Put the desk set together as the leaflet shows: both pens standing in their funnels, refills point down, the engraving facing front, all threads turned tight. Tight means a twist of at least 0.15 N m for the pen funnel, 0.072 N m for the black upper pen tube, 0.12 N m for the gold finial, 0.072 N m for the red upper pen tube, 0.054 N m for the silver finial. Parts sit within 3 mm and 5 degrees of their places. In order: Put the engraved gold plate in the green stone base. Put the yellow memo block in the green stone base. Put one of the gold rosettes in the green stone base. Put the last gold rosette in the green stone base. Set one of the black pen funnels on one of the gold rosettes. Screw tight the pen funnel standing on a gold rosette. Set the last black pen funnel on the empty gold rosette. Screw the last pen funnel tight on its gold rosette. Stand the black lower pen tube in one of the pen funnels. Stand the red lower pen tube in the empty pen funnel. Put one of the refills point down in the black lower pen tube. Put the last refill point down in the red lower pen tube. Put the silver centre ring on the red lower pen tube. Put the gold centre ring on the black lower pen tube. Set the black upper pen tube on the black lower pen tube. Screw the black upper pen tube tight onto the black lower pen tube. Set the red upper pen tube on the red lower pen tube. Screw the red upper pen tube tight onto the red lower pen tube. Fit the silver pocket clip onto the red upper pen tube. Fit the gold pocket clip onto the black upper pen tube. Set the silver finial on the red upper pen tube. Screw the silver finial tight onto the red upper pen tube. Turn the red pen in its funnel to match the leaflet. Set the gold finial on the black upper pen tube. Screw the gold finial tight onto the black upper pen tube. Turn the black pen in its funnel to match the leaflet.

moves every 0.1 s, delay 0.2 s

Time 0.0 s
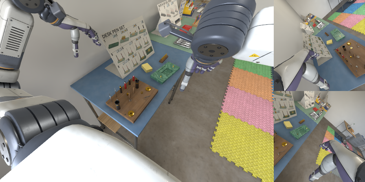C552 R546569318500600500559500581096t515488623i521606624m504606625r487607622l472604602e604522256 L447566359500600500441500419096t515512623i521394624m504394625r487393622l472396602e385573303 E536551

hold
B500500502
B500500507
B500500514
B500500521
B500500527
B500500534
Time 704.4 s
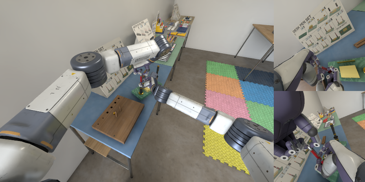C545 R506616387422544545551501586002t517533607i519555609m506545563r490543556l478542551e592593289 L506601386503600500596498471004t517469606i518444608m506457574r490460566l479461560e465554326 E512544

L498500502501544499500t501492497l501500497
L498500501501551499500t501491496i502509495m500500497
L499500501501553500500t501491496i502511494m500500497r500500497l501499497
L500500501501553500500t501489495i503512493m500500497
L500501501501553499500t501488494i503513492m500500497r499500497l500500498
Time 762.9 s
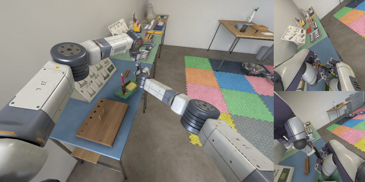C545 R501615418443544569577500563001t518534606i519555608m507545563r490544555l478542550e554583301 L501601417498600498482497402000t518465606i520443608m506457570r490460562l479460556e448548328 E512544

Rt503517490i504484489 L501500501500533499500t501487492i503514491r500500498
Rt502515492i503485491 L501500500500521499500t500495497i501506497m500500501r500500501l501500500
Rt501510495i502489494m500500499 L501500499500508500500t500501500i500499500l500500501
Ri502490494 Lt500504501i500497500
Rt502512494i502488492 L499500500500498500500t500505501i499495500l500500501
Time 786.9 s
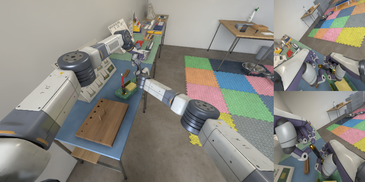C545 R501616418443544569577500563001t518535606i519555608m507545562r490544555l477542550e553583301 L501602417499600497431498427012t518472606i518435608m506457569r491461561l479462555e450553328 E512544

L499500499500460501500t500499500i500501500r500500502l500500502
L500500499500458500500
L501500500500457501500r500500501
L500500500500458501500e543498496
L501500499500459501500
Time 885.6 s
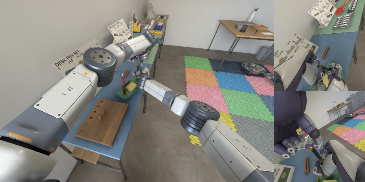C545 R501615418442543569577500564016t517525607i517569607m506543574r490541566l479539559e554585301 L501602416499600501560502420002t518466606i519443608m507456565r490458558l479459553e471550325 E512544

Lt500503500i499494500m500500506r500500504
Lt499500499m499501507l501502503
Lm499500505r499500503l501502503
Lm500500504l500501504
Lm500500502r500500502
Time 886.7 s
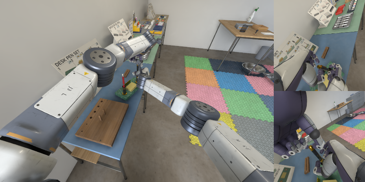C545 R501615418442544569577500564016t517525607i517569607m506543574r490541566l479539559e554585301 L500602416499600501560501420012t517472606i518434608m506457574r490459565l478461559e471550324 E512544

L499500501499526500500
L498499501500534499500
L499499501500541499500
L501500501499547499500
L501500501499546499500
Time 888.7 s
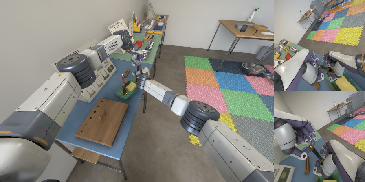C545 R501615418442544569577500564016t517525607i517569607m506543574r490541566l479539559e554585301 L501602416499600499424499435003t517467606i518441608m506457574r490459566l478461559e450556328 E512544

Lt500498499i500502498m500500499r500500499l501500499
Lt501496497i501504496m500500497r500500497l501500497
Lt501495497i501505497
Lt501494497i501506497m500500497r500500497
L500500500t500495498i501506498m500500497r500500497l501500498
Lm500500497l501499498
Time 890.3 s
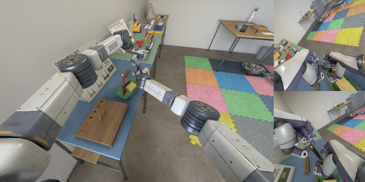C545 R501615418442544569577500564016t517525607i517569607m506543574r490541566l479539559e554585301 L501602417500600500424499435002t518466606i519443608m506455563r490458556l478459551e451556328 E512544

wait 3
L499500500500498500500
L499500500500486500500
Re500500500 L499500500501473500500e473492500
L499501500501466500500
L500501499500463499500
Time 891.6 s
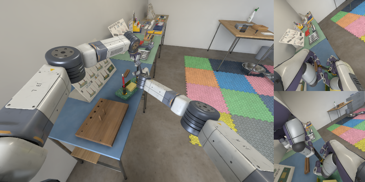C545 R501615418442543569577500564016t517525607i517569607m506543574r490541566l479539559e554585301 L500602417500600500500500400002t517466606i519443608m506455563r490458556l478458551e449548328 E512544

L500501499500464501500
L500501499499475500500
hold
L500501499500498500500
hold
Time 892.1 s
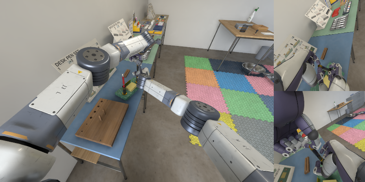C545 R500615418442543569577500564016t517525607i517569607m506543574r490541566l479539559e553585301 L500602416500600501558501418001t517466606i519443608m506455563r490458556l478458551e468551325 E512544

hold
hold
Lt502496498r500499500
Lt501498499i500503498
Lt500501500i500499500r500501500
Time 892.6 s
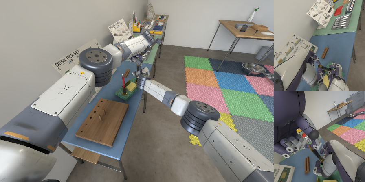C545 R501615418442543569577500564016t517525607i517569607m506543574r490541566l479539559e554585301 L500602416500600501558501418001t517466606i519443608m506455563r490458556l478458551e468550325 E512544

Lt500503500i500497500r500501500
Lt500505500i500495500
Lt500508502i499491500m500501504r500501502l500501501
Lt500504501i499494500m500501507r500501506l501502505
Lm500502507r500501505l500502504
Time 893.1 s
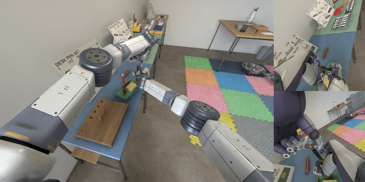C545 R501616418442544569577500564016t517525607i517569607m506543574r490541566l479539559e554585301 L500602416500600501558501418007t517469606i519439608m506456563r490458556l478458551e468551325 E512544

Li499500500m500500506l500500505
Lm500500505r500500502l500501504
Lt500499500r500500502l501501504
Lr500500502
Lr500500502
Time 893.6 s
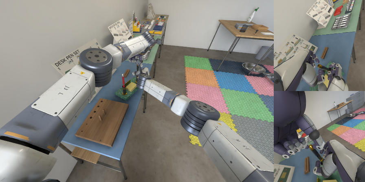C545 R501615418442544569577500564016t517525607i517569607m506543574r490541566l479539559e554585301 L500602416500600501558501418012t517472607i517434608m506457573r490459562l478461557e468551325 E512544

L500499500r500500502
R504497495 L500491500r500500502l500500501
R510493488 L500480499r500500502
R513491482 L497479491
R512492479 L494485480e464478506
R509494478 L489490475e459477504
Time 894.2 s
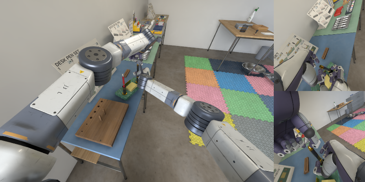C545 R503614414443544569577500564016t517525607i517569607m506543574r490541566l479539559e563586300 L501596415500600501558501418011t517471607i517434608m506457574r490460566l478461560e465547325 E512544

R510494473 L487490469
R513493466 L485489460
R514493463e537505487 L485488456
R512494466e531502489 L486488459
R509496473e523502490 L488491468
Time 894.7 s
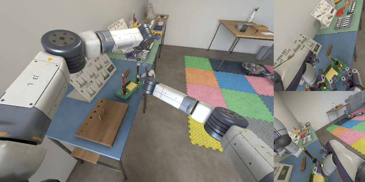C545 R510610399443544569577500564016t517525607i517569607m506543574r490541566l479539559e581590295 L494590398500600502558502418011t517471607i517434608m506457574r490460566l478461560e441535325 E512544

R507498481e516502492 L492495478
R504499489 L496497487
L498499494
hold
hold
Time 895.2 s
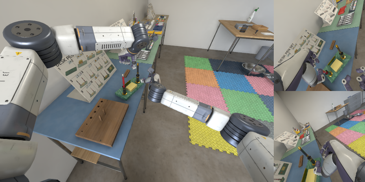C545 R514608388442544569577500564016t517525607i517569607m506543574r490541566l479539559e589591291 L490587385500600502558502418011t517471607i517434608m506457574r490460566l478461560e432532323 E512544

hold
hold
hold
hold
hold
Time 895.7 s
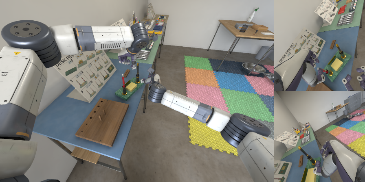C545 R514608388442544569577500564016t517525607i517569607m506543574r490541566l479539559e589591291 L490587385500600501558501418011t517471607i517434608m506457574r490460566l478461560e432532323 E512544

hold
hold
hold
hold
hold
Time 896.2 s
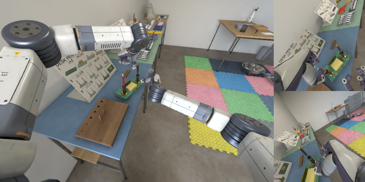C545 R514608388442544569577500564016t517525607i517569607m506543574r490541566l479539559e589591291 L490587385500600501558501418011t517471607i517434608m506457574r490460566l478461560e432532323 E512544

done
